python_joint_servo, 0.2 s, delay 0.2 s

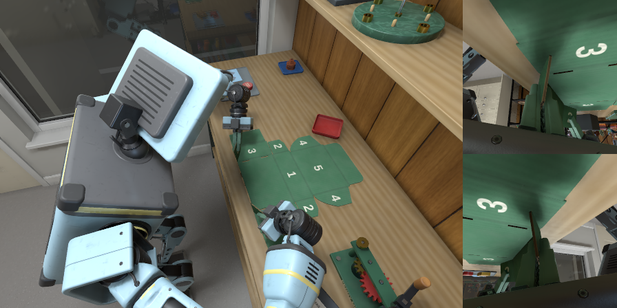R joints 127 54 -96 107 -50 66 -81, 458 -145 49, -25 63 -74, -85 -51 -15, 2. L joints 126 55 -94 108 -51 67 -80, 458 151 49, -24 -64 -74, 86 -49 15, 2. Torso joints 297. Base. Camera 294 -489 816, 14 62 -77, 97 -26 -4
right.servo_j([2.225, 0.941, -1.673, 1.874, -0.879, 1.158, -1.407])
right.gripper.move(0.002)
left.servo_j([2.194, 0.964, -1.635, 1.880, -0.894, 1.168, -1.392])
left.gripper.move(0.002)
torso.move(0.297)
base.move(0.000, 0.000, 0.000)

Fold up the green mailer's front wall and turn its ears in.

right.servo_j([2.267, 0.673, -1.676, 1.637, -0.908, 1.496, -1.746])
right.gripper.move(0.000)
left.servo_j([2.226, 0.688, -1.621, 1.638, -0.934, 1.525, -1.728])
left.gripper.move(0.000)
